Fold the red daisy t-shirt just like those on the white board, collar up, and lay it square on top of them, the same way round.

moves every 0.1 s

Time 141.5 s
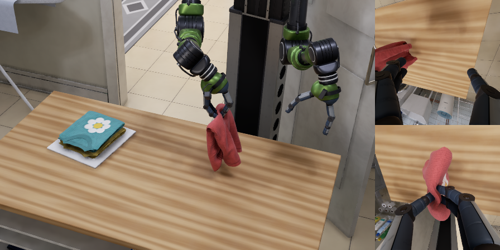C536 R523765630517599496404517522000t500490645i512505647m488506648e498733721 L596763620464593498581530450121t500570646i512432647m488431647e595747707

R500471502e500472499 L499471501e500473500
R500472502e500472499 L499472502e500473500
R499472501e500472499 L499473502e500473500
R499474501e500472499 L500475502e500473501
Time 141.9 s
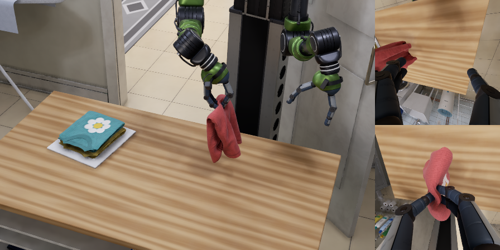C536 R523756630517599496404517522000t500490645i512505647m488506648e498724721 L596754620464593498581530450121t500570646i512432647m488431647e595738707

R499478501e500473500 L500478501e500473503
R500484502e500479500 L500484501e500479502
hold
hold
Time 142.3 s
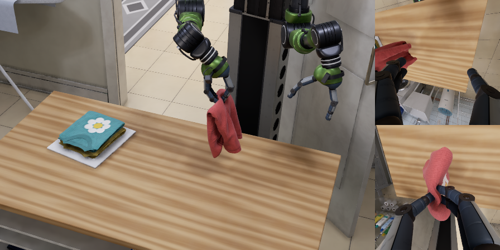C536 R523752630517599496404517522000t500490645i512505647m488506648e498717721 L596750620464593498581530450121t500570646i512432647m488431647e595730707

hold
hold
hold
hold
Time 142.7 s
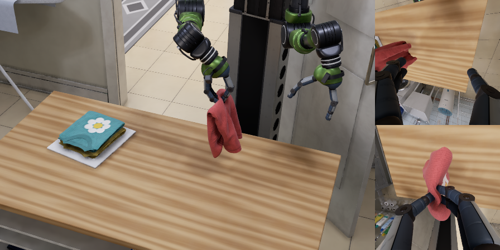C536 R523752630517599496404517522000t500490645i512505647m488506648e498717721 L596750620464593498581530450121t500570646i512432647m488431647e595730707

hold
hold
hold
hold
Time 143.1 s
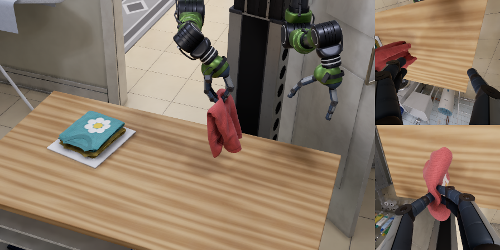C536 R523752630517599496404517522000t500490645i512505647m488506648e498717721 L596750620464593498581530450121t500570646i512432647m488431647e595730707

hold
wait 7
R498499501
R497499501500499501500
R494499501501499502500
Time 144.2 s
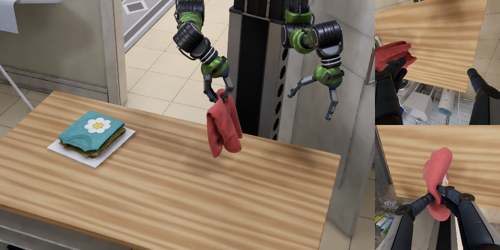C536 R522752629516599496404517522000t500490645i512505647m488506648e498716721 L596750620464593498581530450121t500570646i512432647m488431647e595730707

R492498501501498504500
R488498501501497505500
R485498501501495507500
R482499501501494508500
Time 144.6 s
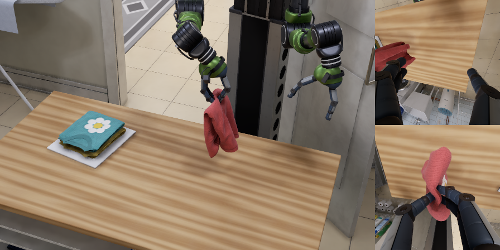C536 R519751629511599497403512519000t500490645i512505647m488506648e498715719 L596750620464593498581530450121t500570646i512432647m488431647e595730707

R479499500502493509500
R475499500502492511500
R472499500502491512500
R468499501501490513500
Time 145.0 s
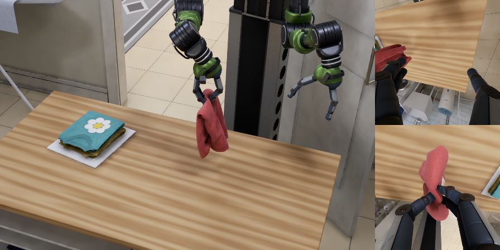C536 R511752629500600500401500511000t500490645i512505647m488506648e497713716 L596750620464593498581530450121t500570646i512432647m488431647e595730707

R465499501501489514500
R462499501501489516500
R460499502500488516500
R459499502500488517500
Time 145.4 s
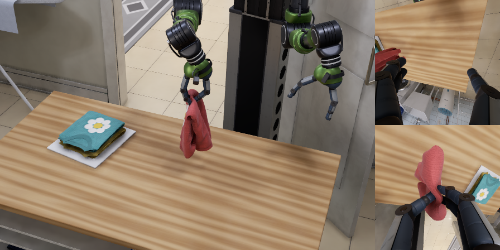C536 R498752628483599499401483498000t500490645i512505647m488506648e496711713 L596750620464593498581530450121t500570646i512432647m488431647e595730707

R459499503499487516500
R459499503499488516500
R459499504498488515500
R458499504498488515500
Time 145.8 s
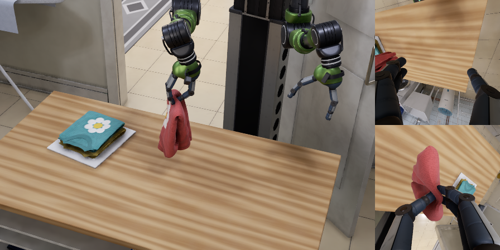C536 R484752628466594494407466485000t500490645i512505647m488506648e494711713 L596750620464593498581530450121t500570646i512432647m488431647e595730707

R457499504497487515500
R457499505497487515500
R457500506496487514500
R457500506496488513500
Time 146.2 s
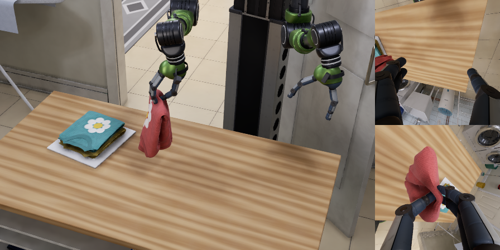C536 R470752629453587484417450473000t500491645i512505647m488506648e492714717 L596750620464593498581530450121t500570646i512432647m488431647e595730707

R457500507495488513500
R457500507495488513500t500531480
R456499507495487512500
R456499508494487512500
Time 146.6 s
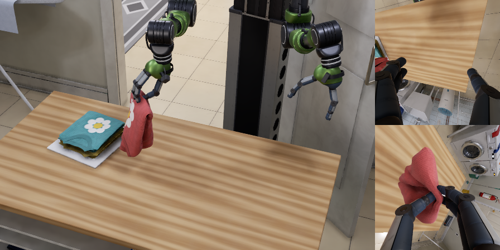C536 R455752630444578472430438466000t500491645i512506647m488506648e490717722 L596750620464593498581530450121t500570646i512432647m488431647e595730707

R456500508494487511500
R455500509494488510500
R455500509494488510500
R455500509494487509500
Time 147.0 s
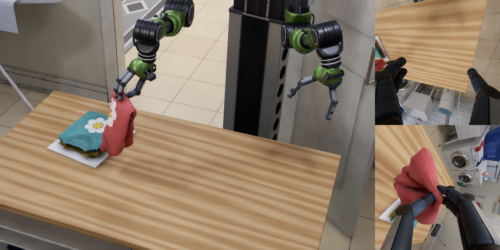C536 R440752632441569459443428461000t500491644i512506647m488506648e487720729 L596749620464593498581530450121t500570646i512432647m488431647e595730707

R455500510494487509500
R454499510494487508500 L500499502
R454500511494488508500
R454500511494488507500
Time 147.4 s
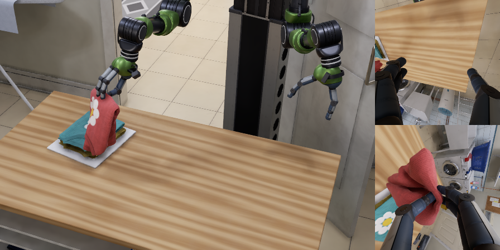C536 R425752634442561445456420458000t500491644i512506647m488506648e483722734 L596749620464593498581530450121t500570646i512432647m488431647e595730707

R454499511494488507500
R455499511494488506500
R457500511494488505500 L500499501
R460500511495489504500
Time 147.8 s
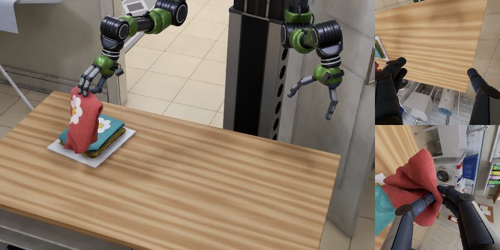C536 R410752636447553433467415459000t500491644i512506647m488506648e479723738 L596749620464593498581530450121t500570646i512432647m488431647e595730707

R462499510496490503500
R466499509497491503500
R470499508497492502500
R474499507498493502500
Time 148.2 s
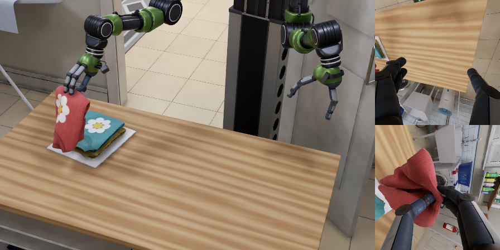C536 R398752639453548426475412459000t500491644i512506647m488506648e474722739 L595749620464593498581530450121t500570646i512432647m488431647e595730707

R478499507498494501500
R482499506499496501500
R486499505499497500500
R490498504500498500500
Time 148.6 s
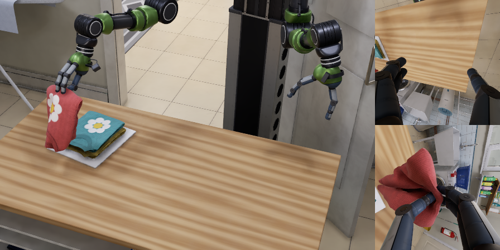C536 R391752640457547423478412459000t500491644i512506647m488506648e470720739 L595749620465593498581530450121t500570646i512432647m488431647e595730707

R494499503500498500500
hold
hold
hold
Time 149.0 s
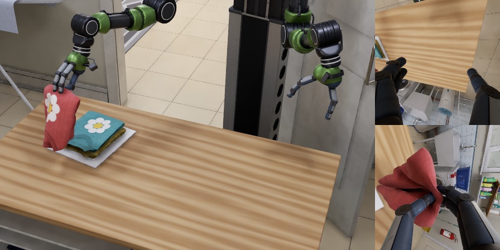C536 R389752641459547422478412459000t500491644i512506647m488506648e468720739 L595749620465593498581530450121t500570646i512432647m488431647e595730707

hold
hold
hold
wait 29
R501499501501500499500
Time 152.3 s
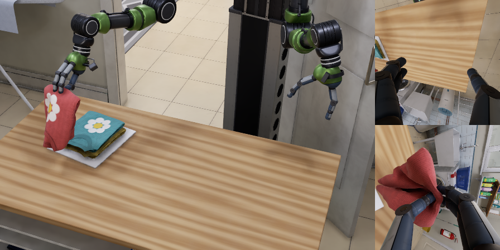C536 R389752641459547422478412459000t500491644i512506647m488506648e468720739 L595749620465593498581530450121t500570646i512432647m488431647e595730707

R501499501503500498500
R500499501506500497500
R500500501510500495500
R500501500513500493500
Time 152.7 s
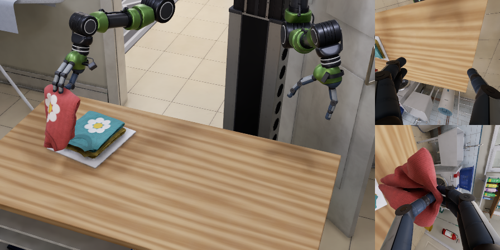C536 R389752641460553425475415454000t500491644i512506647m488506648e467718736 L596749620465593498581530450121t500570646i512432647m488431647e595730707

R501501500516500491500
R501501501517500490500
R501501501518500490500
R501501501518500491500
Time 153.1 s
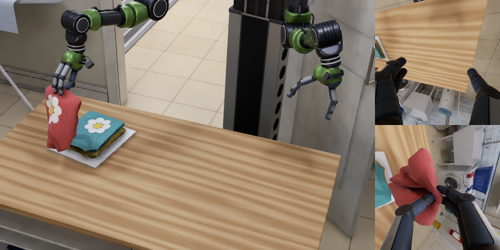C536 R389753641466569436467428439000t500491644i512506647m488506648e461712729 L595749620465593498581530450121t500570646i512432647m488431647e595730707

R501501501518500491500
R500501501518500490500
R500501501517500490500
R500500501516500491500
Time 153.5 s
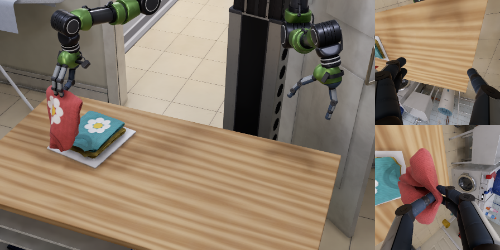C536 R389755641475584452461446426000t500491644i512506647m488505648e454702719 L596749620465593498581530450121t500570646i512432647m488431647e595730707

R501500501515500492500
R502499501511500494500
R502499501508500496500
hold
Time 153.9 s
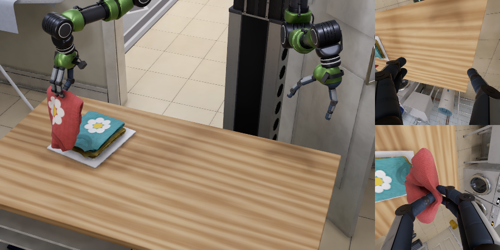C536 R390755641481592465457460419000t500491644i512506647m488505648e449691712 L595749620465593498581530450121t500570646i512432647m488431647e595730707

hold
hold
hold
hold
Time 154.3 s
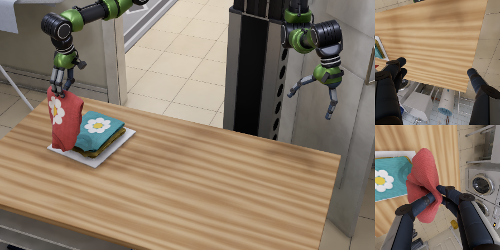C536 R390755641482592466457462418000t500491644i512506647m488505648e449690711 L596749620465593498581530450121t500570646i512432647m488431647e595730707

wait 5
R501499502
L500499501499500501500t500494500i500507500m500506500
L498500501t500489500i500512500m500511500
L496500500500499502500t500489500i500512500m500511500
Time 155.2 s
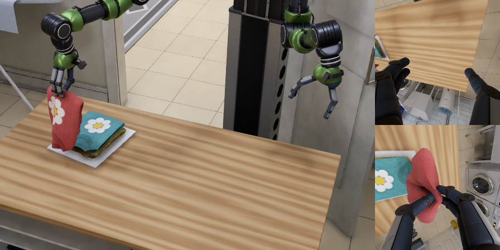C536 R390755641482592466457462418000t500491644i512506647m488505648e449690711 L595749620464593497581530450105t500562646i512440647m488439647e595730708

R501499502499500500500 L491500500500499504500t500489500i500512500m500510500
L487500499500498506500t500489500i500512500m500511500
R501499502498500501500 L481501498500497508500t500489500i500511500m500511500
R501499501498499501500 L476502497500496510500t500491500i500505500m500510500
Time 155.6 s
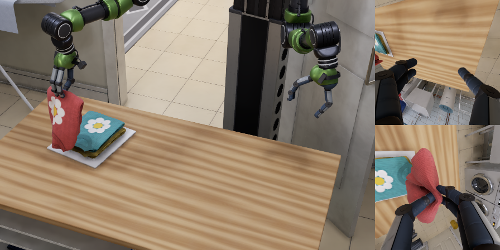C536 R390755641481592465457460419000t500491644i512506647m488505648e449691712 L590750619458591496580536452079t500549646i512454647m488451647e595730708

R501499501497499502500 L471502497501496512500t500496500i500503500m500504500
R501499502497500502500 L466502496502495514500t500499500i500502500
R501499502496500502500 L462502495504495515500t500491499i500509499m500506499
R501499502496500502500 L459503494505494516500t500498500i500502500m500501500
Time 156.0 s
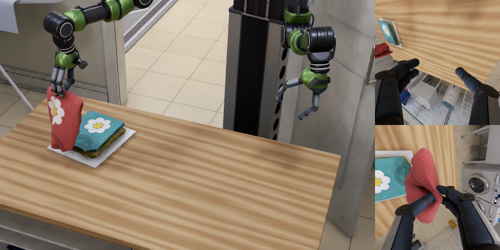C536 R390755641480590462458457420000t500491644i512506647m488505648e450694714 L578750617444583496576549458068t500543646i512459646m488457647e594730707

R501499502496500502500 L457503494506494517500t500501500i500499500
R501499501496500502500 L456503494507493517500t500504500
R501499501495500502500 L456503494509493517500
R501499502495500502500 L456503494510493516500
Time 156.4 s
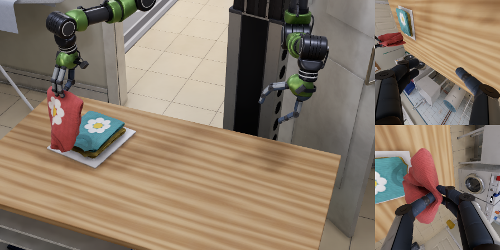C536 R390755641478588457459452423000t500491644i512506647m488505648e452698716 L563752615430571498568566468072t500545646i512456646m488456647e594730704

R501499502495500503500 L456503493511493515500
R501499502496500503500 L456503493512494514500
R501499501496500503500 L456503494514494513500
R501499501496500502500 L455503494515494513500
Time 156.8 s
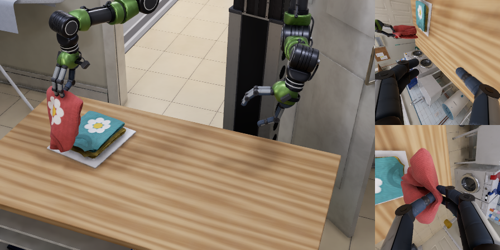C536 R390755641475585453461447425000t500491644i512506647m488505648e454701719 L548753612419559501558580483073t500546646i512456646m488456647e593729698

R501499501496500502500 L455503494516493512500
R501499502496500502500 L455503493517493511500
R502500502496500502500 L456502493518493510500
R501500502496500502500 L456503494520493509500
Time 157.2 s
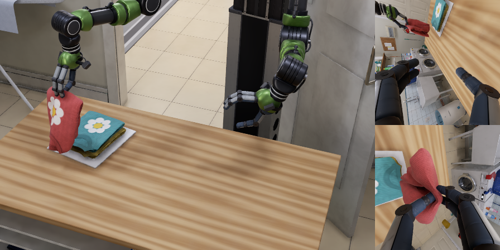C536 R390755641473582449462443428000t500491644i512506647m488505648e455704721 L532753609412547505547588504073t500546646i512456646m488456647e590727690

R501499501495500503500 L455502494521494508500
R501499502495500503500 L455502494522494506500
R501499502495500503500 L455502494522494505500
R501499502496500502500 L456502494523494503500
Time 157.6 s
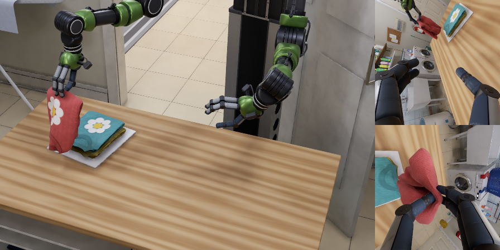C536 R390755641471578445463438431000t500491644i512506647m488505648e457707724 L517754607408538510539587530073t500546646i512456646m488456647e585724681

R501499501496500502500 L459502494523494502500
R501499501497500502500 L462502495522494501500
R501499501497500502500 L467501495520495500500
R501499502497500502500 L472501496518496499500
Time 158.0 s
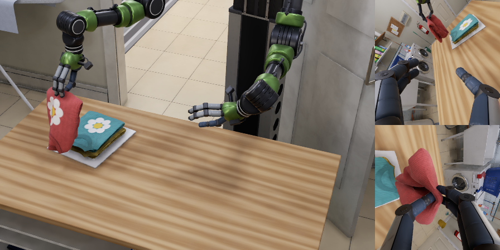C536 R390755641469576442465435433000t500491644i512506647m488505648e459709726 L504755604407534513535577553073t500546646i512456646m488456647e579719671

L478500497515497499500
R501499502498500501500 L483500499512498499500
L489499499508498499500
R501499501 L493499500505499499500
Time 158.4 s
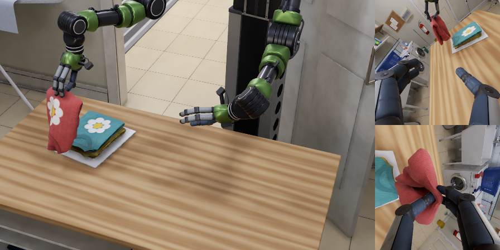C536 R390755641468574441465433434000t500491644i512506647m488505648e460710727 L498755603407533515535569564073t500546646i512456646m488456647e575714665

hold
hold
hold
hold
hold
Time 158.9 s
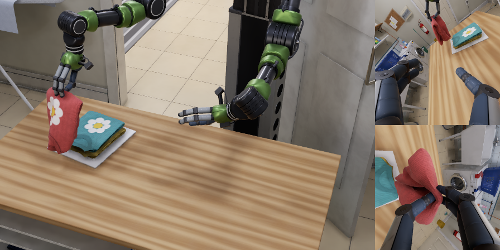C536 R390755641468574441465433434000t500491644i512506647m488505648e459710727 L497756603407533515535567565073t500546646i512456646m488456647e575713664

R502499501
R503499500 B500498500
R504499500 B501497500
R505499500 B501496500
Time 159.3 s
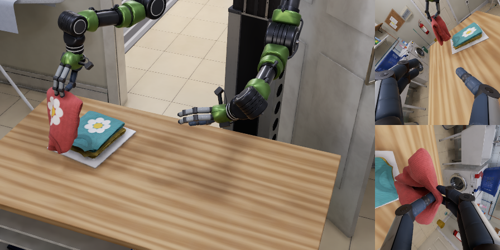C536 R390755641468574441465433434000t500491644i512506647m488505648e459710727 L497755603407533515535568565073t500546646i512456646m488456647e574713664

R505499499 B501495500
R507499498 B501494500
R509499498 B501493500
R510499498 B501493500
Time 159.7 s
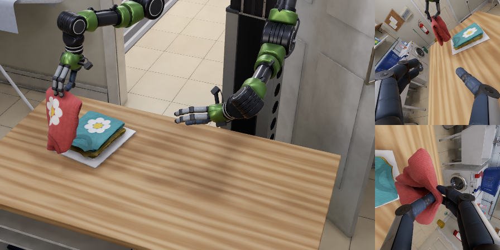C536 R389755641468574441465433434000t500491644i512506647m488505648e458711728 L494756604407533515535568565073t500546646i512456646m488456647e572713665

R511499497 B501492500
R512499497 B501491500
R513499496 B502489500
R513499496 B502489500
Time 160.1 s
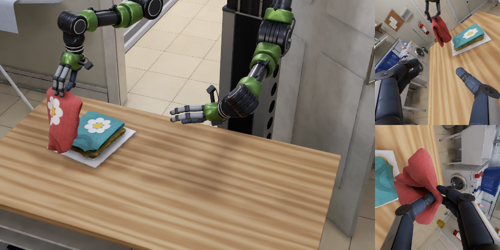C536 R389755642468574441465433434000t500491644i512506647m488505648e456712729 L490755606407533515535568565073t500546646i512456646m488456647e568713666

R514499495 B502488500
R515499495 B502488500
R517499495 B502487500
R517499495 B502486500
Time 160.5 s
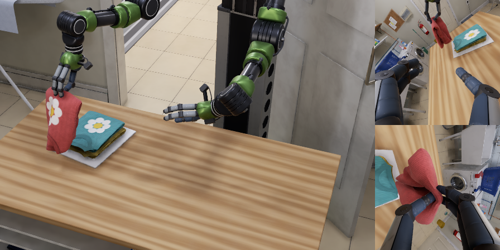C536 R389755642468574441465433434000t500491644i512506647m488505648e454713731 L485756608407533515535568565073t500546646i512456646m488456647e563713668

R518499494 B502485500
R518498494 B503485500
R519499494 B503485500
R520499493 B502484500
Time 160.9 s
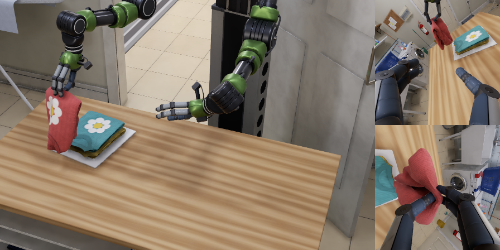C536 R389755642468574441465433434000t500491644i512506647m488505648e450714733 L479755610407533515535568565073t500546646i512456646m488456647e557713670

R521500493 B502484500
R521499493 B503484500
R521499493 B503484500
R521499492 B503483500
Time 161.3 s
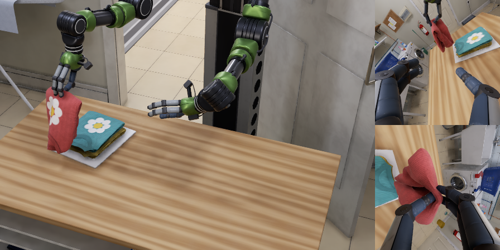C536 R389755642468574441465433434000t500491644i512506647m488505648e447715736 L472755613407533515535568565073t500546646i512456646m488456647e550713673

R521499492 B503483500
R521499493 B503483500
R521499493 B502483500
R522499493 B502483500
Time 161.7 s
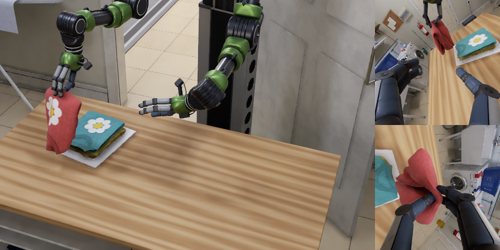C536 R389755642468574441465433434000t500491644i512506647m488505648e443715738 L465756616407533515535567565073t500546646i512456646m488456647e543713676

R522499493 B503483500
R522499493 B503483500
R520499493 B503483500
R520499493 B502484500
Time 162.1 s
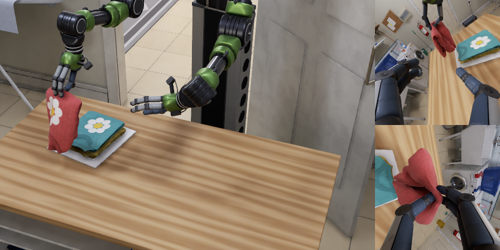C536 R389755642468574441465433434000t500491644i512506647m488505648e438716740 L458756618407533515535568565073t500546646i512456646m488456647e536713679

R519499493 B502484500
R520499494 B503485500
R520498494 L501499502 B503485501
R519499494 B502486500
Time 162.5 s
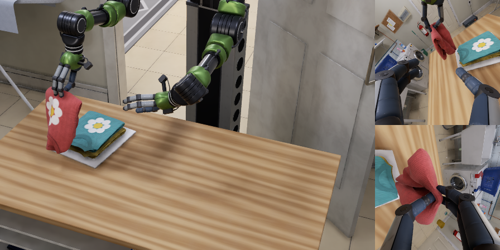C536 R389755641468574441465433434000t500491644i512506647m488505648e434716742 L452756621407533515535568565073t500546646i512456646m488456647e530713681

R518499493 B502486500
R516499495 B502487500
R516499495 B502487500
R515499495 B502488500
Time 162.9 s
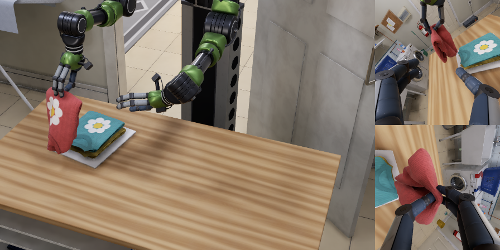C536 R389755642468574441465433434000t500491644i512506647m488505648e431716743 L447756623407533515535568565073t500546646i512456646m488456647e524713683

R514499496 B502489500
R513499496 B502490500
R513499496 B501490500
R512499496 B501491500
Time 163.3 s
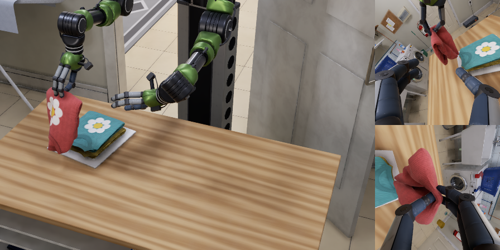C536 R389755641468574441465433434000t500491644i512506647m488505648e428716744 L443756624407533515535567565073t500546646i512456646m488456647e520713685

R511498497 B501492500
R509498498 B502493500
R508499498 B501494500
R507499499 B501495500
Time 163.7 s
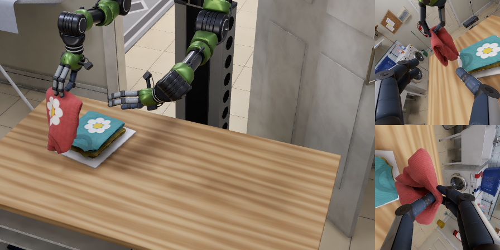C536 R389755641468574441465433434000t500491644i512506647m488505648e427716745 L440756626407533515535567565073t500546646i512456646m488456647e517713686

R506499499 B501496500
R505499500
B500499500
hold
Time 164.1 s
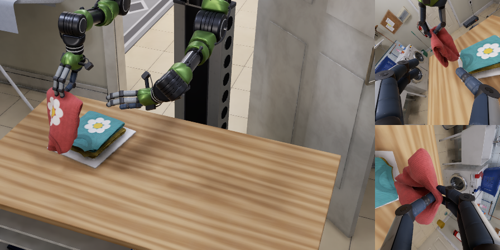C536 R390755641468574441465433434000t500491644i512506647m488505648e426716745 L439756626407533515535568565073t500546646i512456646m488456647e516713686

hold
R501499501
hold
hold
hold
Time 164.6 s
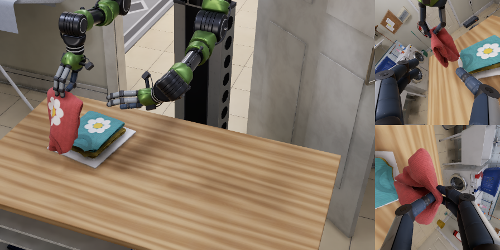C536 R390755641468574441465433434000t500491644i512506647m488505648e426716745 L439756626407533515535568565073t500546646i512456646m488456647e516713686

L497499503t500497500i500504500m500503500
L494500504t500495500m500504500
L487501506m500504500
L481501508t500492499i500506500m500506499
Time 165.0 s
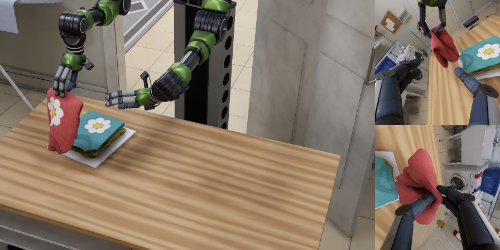C536 R390755641468574441465433434000t500491644i512506647m488505648e426716745 L437756626407533515535568565066t500542646i512459646m488459647e515713687

L474502510t500499500i500501500m500502500
L469503511
L467504511m500499500
L466505512
